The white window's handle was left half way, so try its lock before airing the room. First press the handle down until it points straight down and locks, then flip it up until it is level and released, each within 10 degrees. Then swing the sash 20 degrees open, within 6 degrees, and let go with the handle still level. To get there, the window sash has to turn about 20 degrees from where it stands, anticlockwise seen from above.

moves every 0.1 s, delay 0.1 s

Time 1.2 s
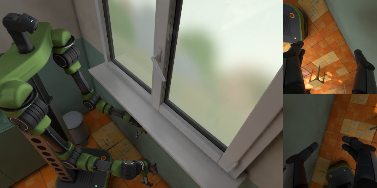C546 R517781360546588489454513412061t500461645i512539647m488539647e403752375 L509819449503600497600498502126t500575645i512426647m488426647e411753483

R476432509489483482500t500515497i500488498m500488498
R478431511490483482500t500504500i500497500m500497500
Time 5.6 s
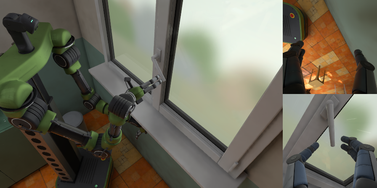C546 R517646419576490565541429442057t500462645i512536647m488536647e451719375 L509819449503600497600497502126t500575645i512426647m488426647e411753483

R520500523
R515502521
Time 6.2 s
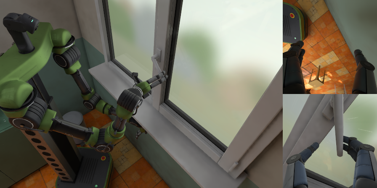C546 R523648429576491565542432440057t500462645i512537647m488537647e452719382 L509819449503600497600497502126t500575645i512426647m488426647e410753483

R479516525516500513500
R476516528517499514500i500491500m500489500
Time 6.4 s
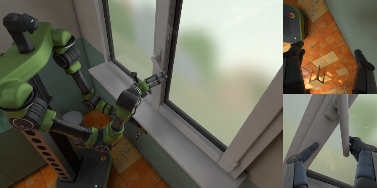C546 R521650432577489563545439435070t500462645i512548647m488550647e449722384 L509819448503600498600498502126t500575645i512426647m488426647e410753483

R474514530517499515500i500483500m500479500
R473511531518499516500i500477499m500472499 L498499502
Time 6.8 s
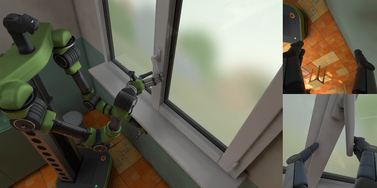C546 R516652438578490562553459426075t500462645i512554646m488555646e444727388 L509819448502600498600498502126t500575645i512426647m488426647e410753483

R473500531518499515500i500467497m500464497 L498498503
R475497529517499514500i500465496m500463495
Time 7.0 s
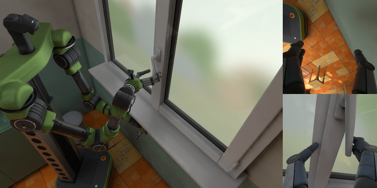C546 R514653441579490561556471422072t500462645i512552646m488551646e442729390 L509819448502600498600498502126t500575645i512426647m488426647e410753483

R477495526515499512500i500465496m500464495
R479495522512500509500i500465495m500466494 L498498502
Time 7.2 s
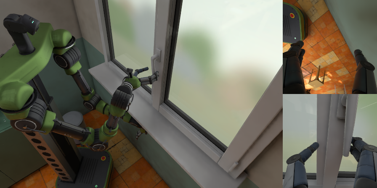C546 R512652444579491560558483420065t500462645i512546646m488543646e440731392 L509819448502600498600498502126t500575645i512426647m488426647e410753483

R481495517508500506500i500467494m500469494
Ri500469494
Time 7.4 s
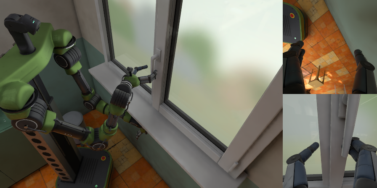C546 R511652446580492560559491420059t500462645i512541646m488537646e439732393 L510819448502600498600498502126t500575645i512426647m488426647e410753483

Ri500469494
Ri500469494 L496497503
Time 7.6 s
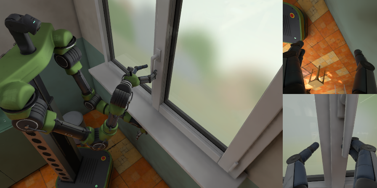C546 R511652446580492560559494420058t500462645i512539646m488536646e438732394 L510819448502600498600498502126t500575645i512426647m488426647e410753483

hold
Rm500474495
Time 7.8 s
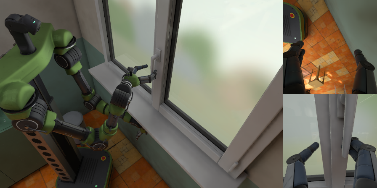C546 R511652446580492560559494420058t500462645i512539646m488536646e438732394 L510819448502600498600498502126t500575645i512426647m488426647e410753483

R484498511t500495500i500473495m500479496
R490498503499500498500t500493500i500475496m500482497
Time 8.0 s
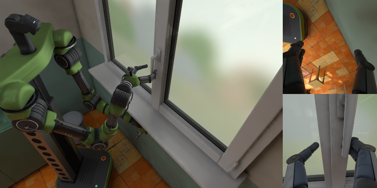C546 R511652446580492560560494420058t500462645i512539646m488536646e438732394 L510819448502600498600498502126t500575645i512426647m488426647e410753483

R497498494498501497500i500476496m500483497
R507496481495503494500t500497500i500477496m500484498 L497498502
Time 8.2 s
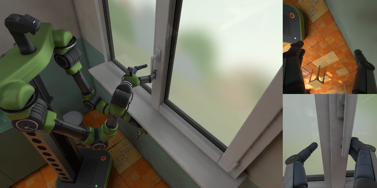C546 R512652446579492560560494420062t500458646i512538646m488536646e439732394 L509819448502600498600498502126t500575645i512426647m488426647e410753483

R517494469493506492500i500480496m500488498
R523491461491508490500i500486497m500495499 L499499500
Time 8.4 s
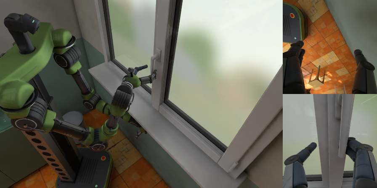C546 R513652444579491560560490420055t500456645i512529646m488527645e439732392 L509819449503600497600497502126t500575645i512426647m488426647e409753484

R527490455490509489500i500495499m500506501 L500500498
R527491458487507487500i500509502m500516502
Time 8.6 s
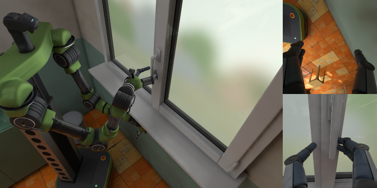C546 R516650438581489557555483419049t500456646i512520643m488524644e441730389 L508819449503600497600497502126t500575645i512426647m488426647e410753483

R525490465485504486500i500520503m500517502
R521487473484501484500i500520502m500513501
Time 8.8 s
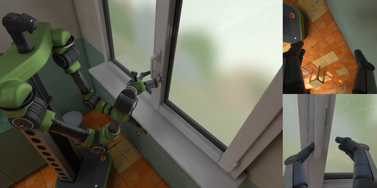C546 R520648431582487555551474418059t500453645i512525645m488533646e444728385 L509819449503600497600497502126t500575645i512426647m488426647e410753483

R521485475483501483500t500509500i500514501
R523483473483500482500t500517501 L500500499
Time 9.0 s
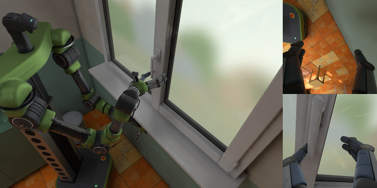C546 R522646429581485557549463421083t500439644i512538646m488541647e446725383 L509819449503600497600497502126t500575645i512426647m488426647e411753483

R525481469482500482500t500526502i500503500
R525476467482500481500t500533503
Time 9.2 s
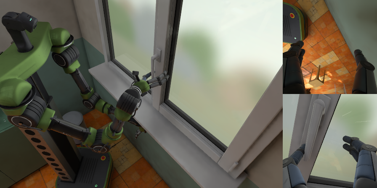C546 R524644428579483559546451426091t500433642i512542646m488542647e449722381 L508818450503600497600497502126t500575645i512426647m488426647e411753483

R522472469483500481500t500538503i500501500
R518467474483500481500t500542502
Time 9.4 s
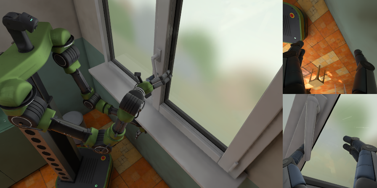C546 R527641423577482561541440431091t500435642i512542646m488542647e452718379 L509819449503600497600497502126t500575645i512426647m488426647e411753483

R513463481483499481500t500544500
R509461486482499481500t500543498 L498499501
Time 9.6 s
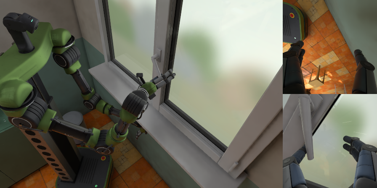C546 R530637420575481564535430438084t500441644i512542646m488542647e455714376 L509819448503600497600498501126t500575645i512426647m488426647e411753483

R506459490483498481500t500541497
R503458493483498481500t500537496
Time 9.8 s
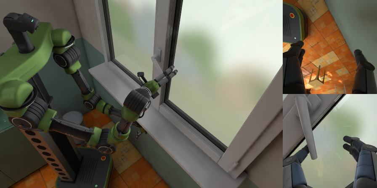C546 R532633418572480567529421446076t500449645i512542646m488542647e458709375 L509819449502600497600498502126t500575645i512426647m488426647e411753483

R500458495483498482500
R497458497483498482500t500531495
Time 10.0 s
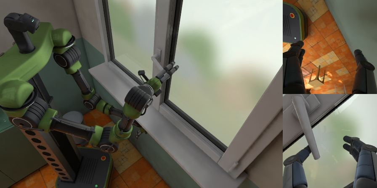C546 R533629418569480570522414454071t500455645i512542646m488542647e461704374 L509819449502600497600498502126t500575645i512426647m488426647e411753483

R494460500483498482500
R492463502483498483500t500529496
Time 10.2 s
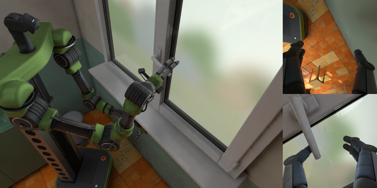C546 R533624418566481573514408463069t500456645i512542646m488542647e463698374 L509819449502600497600498502126t500575645i512426647m488426647e410753483

R491468504483499484500
R491474503488499488500
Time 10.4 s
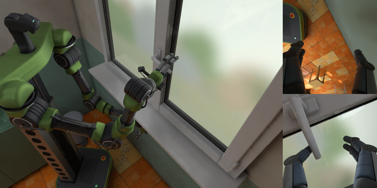C546 R533620418564483575506404472069t500456645i512542646m488542647e465694374 L509819449502600497600498502126t500575645i512426647m488426647e410753483

hold
Rt500527496
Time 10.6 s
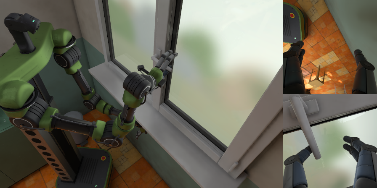C546 R532619419562485577501402480069t500456645i512543646m488542647e466690375 L509819449502600497600498502126t500575645i512426647m488426647e410753483

Rt500527497
R494485500500500498500
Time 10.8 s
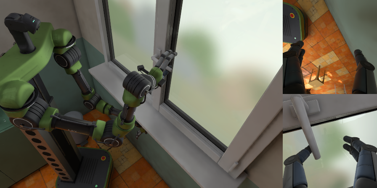C546 R532618419562485577500402481069t500456645i512543646m488542647e466690375 L509819449502600497600498502126t500575645i512426647m488426647e410753483

hold
R494487501500500498500t500515499i500496500m500496500
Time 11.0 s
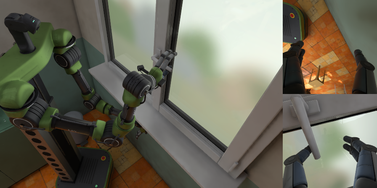C546 R532618419562485577500402481070t500455645i512543646m488542647e466690375 L509819449502600497600498502126t500575645i512426647m488426647e410753483

R494493502498500496500t500504500i500488500m500488500
R495501503496500494500t500502500i500488500m500488500
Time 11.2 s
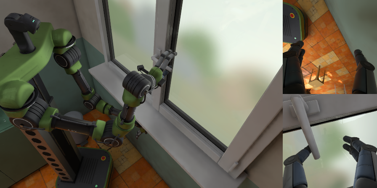C546 R532618419562485577499402481071t500452645i512541646m488541647e466690375 L509819449502600497600498502126t500575645i512426647m488426647e410753483

R496512505495500495500t500501500i500488500m500488500
R497521506494500496500t500502501i500488500m500488500
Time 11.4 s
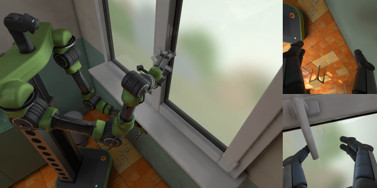C546 R531618419561484577495402483066t500450645i512532647m488532647e466690375 L509819448503600497600498502126t500575645i512426647m488426647e410753483

R499524506495500498500i500488500m500488500
R502522504496500498500t500499500i500488500m500488500
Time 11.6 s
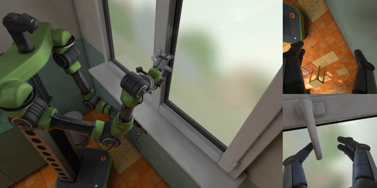C546 R530621420561485578493401486057t500451646i512526647m488525647e466692376 L509819449503600497600497502126t500575645i512426647m488426647e410753483

R503517503497500498500t500504500i500499500m500499500
R502512503497500498500t500515499i500495498m500494498
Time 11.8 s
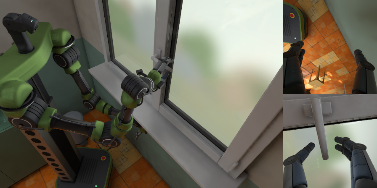C546 R531624420561486578492401488051t500451646i512519647m488519647e465695377 L509819449503600497600497502126t500575645i512426647m488426647e410753483

R501508503497500498500t500506500i500495500m500495500
R500506503t500510500i500496500m500495500
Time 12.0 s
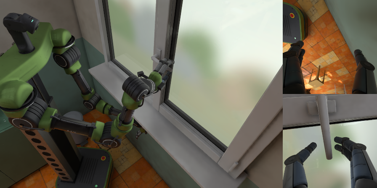C546 R532626421561486578491401489042t500459645i512518646m488518646e464696377 L509819449502600497600498502126t500575645i512426647m488426647e411753483

R500505503t500512500i500497501
R500505502499500499500
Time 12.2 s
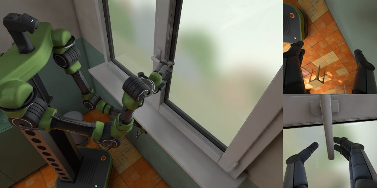C546 R532627421560486578490401491035t500462646i512515646m488515647e464697378 L509819449503600497600497502126t500575645i512426647m488426647e411753483

R500504501t500512500
R499504500t500512500
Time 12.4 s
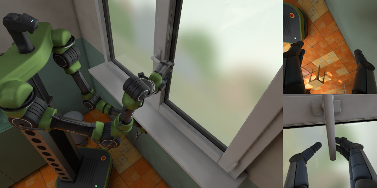C546 R532628422560487579490401491026t500471646i512514647m488514646e464698378 L509819449503600497600497502126t500575645i512426647m488426647e410753483

R499504500t500512500
R498504500t500507498i500494498m500494498
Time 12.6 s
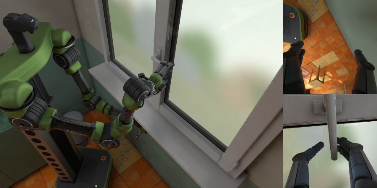C546 R532629422560487579489401491019t500478646i512514647m488514646e463698378 L509819449503600497600498502126t500575645i512426647m488426647e411753483

Rt500514494i500487495m500487495
Rt500502500i500498500m500499500
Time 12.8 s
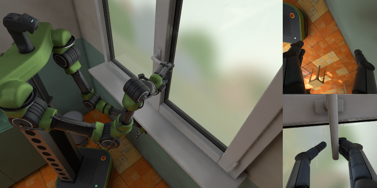C546 R532630422560487579489401491011t500483644i512513646m488511646e463699378 L509819449503600497600497502126t500575645i512426647m488426647e411753483

Rt500507498i500493497m500498499
Rt500510497i500490496m500494498
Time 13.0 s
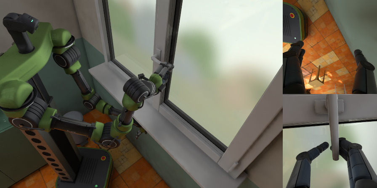C546 R532630422560487579489401491005t500488643i512511646m488508645e463699378 L509819449503600497600497502126t500575645i512426647m488426647e411753483

Rt500497502i500503501m500505502
Ri500505502m500508503
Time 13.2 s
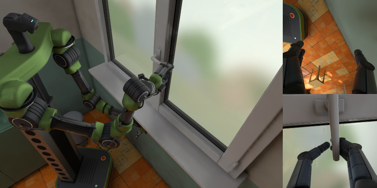C546 R532630422560487579489401491000t500494641i512510645m488507644e463699378 L509819449503600497600497502126t500575645i512426647m488426647e411753483

Ri500506502m500509503
R496499498m500504501
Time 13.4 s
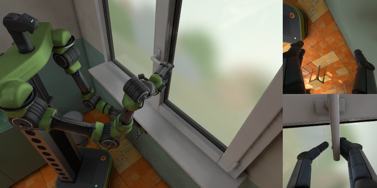C546 R532630422560487579489401492009t500487645i512514647m488513646e463699378 L509819449503600497600497502126t500575645i512426647m488426647e411753483

R492499495501499500500i500501500m500501500
R488499490501499499500i500499499m500499499
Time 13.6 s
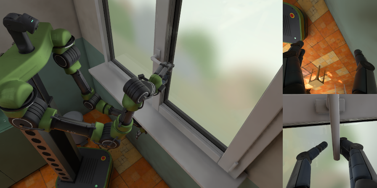C546 R532630421560487579489401491013t500485645i512515647m488515647e463699378 L509819449503600497600497502126t500575645i512426647m488426647e411753483

R484499486502498499500
R480499482502497498500m500499500
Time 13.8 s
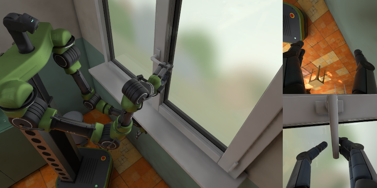C546 R531630420560486579489401491014t500485645i512518648m488515646e463700377 L509819449503600497600498502126t500575645i512426647m488426647e411753483

R477500478503497498500i500495498
R477500475503497498500
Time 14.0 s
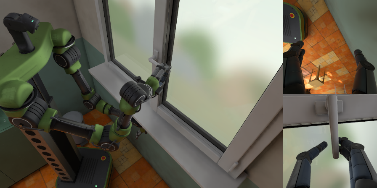C546 R528630417559485579488401489014t500485645i512517647m488515647e462701375 L509819449503600497600498502126t500575645i512426647m488426647e410753483

R477500475503497499500i500494498
R478500475503497499500
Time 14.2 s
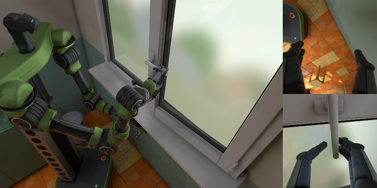C546 R524630413557483580488402487013t500485645i512517647m488515647e461703372 L509819449503600497600497502126t500575645i512426647m488426647e410753483

R479500475503496499500i500494498
R480501476503496499500i500494498
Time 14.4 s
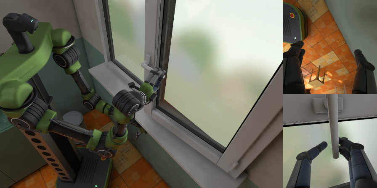C546 R521630410556481581488402486013t500485645i512516647m488515647e460704368 L509819449503600497600497502126t500575645i512426647m488426647e410753483

R481501476503497499500i500493498
R482500476503497499500
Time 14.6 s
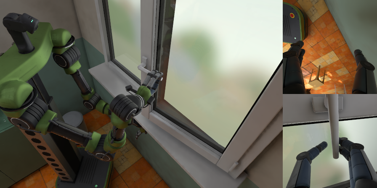C546 R518630406554480581487402484013t500485645i512516647m488515647e458705365 L509819449503600497600498502126t500575645i512426647m488426647e411753483

R483500477503497499500m500498499
R485500479i500493498
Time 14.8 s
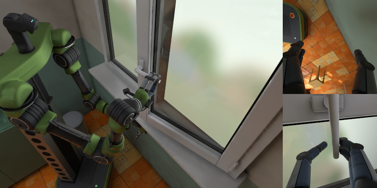C546 R516630402553478582487402482013t500485645i512515647m488515647e457706361 L509819449503600497600497502126t500575645i512426647m488426647e411753483

R487501481502498499500
R489501484502498499500
